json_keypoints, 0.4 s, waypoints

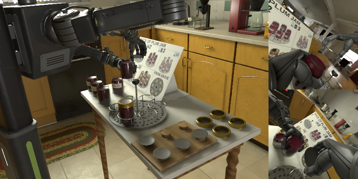R 454 -131 240, 0 0 -100, 97 25 0, 52, tips 13 8 105, 18 73 105, 3 72 105, -11 68 103, -23 69 92. L 461 -65 175, -63 -75 -17, -77 64 0, 53, tips 14 -4 104, 17 -69 105, 3 -70 105, -12 -72 102, -24 -74 91. Base. Camera -354 -848 532, 68 62 -39, 65 -75 -7
{"right": {"points": [454.8, -131.4, 360.5, 419.5, -140.3, 240.5, 489.4, -122.2, 240.4], "thumb": [12.5, 7.9, 104.6], "index": [18.0, 72.9, 105.4], "middle": [3.2, 72.4, 105.3], "ring": [-10.8, 67.9, 102.6], "little": [-23.5, 68.9, 91.8]}, "left": {"points": [536.9, 25.1, 196.1, 432.8, -41.8, 175.2, 488.8, -88.9, 175.2], "thumb": [13.9, -3.8, 104.0], "index": [16.8, -69.3, 104.7], "middle": [3.2, -70.0, 104.9], "ring": [-11.6, -72.4, 102.3], "little": [-23.7, -73.5, 91.1]}, "base": [0.0, 0.0, 0.000]}

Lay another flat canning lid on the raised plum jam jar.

{"right": {"points": [464.7, -55.6, 396.1, 431.6, -63.6, 276.0, 498.2, -46.2, 276.2], "thumb": [12.7, 9.8, 104.6], "index": [17.9, 71.3, 105.5], "middle": [3.2, 72.3, 105.3], "ring": [-10.9, 68.5, 102.5], "little": [-23.5, 69.4, 91.8]}, "left": {"points": [536.6, 26.2, 197.5, 438.3, -45.5, 176.3, 482.9, -83.0, 176.4], "thumb": [14.7, -47.9, 93.9], "index": [16.8, -45.6, 100.1], "middle": [4.0, -56.2, 101.1], "ring": [-10.4, -65.1, 101.2], "little": [-21.8, -67.3, 92.0]}, "base": [0.0, 0.1, 0.000]}
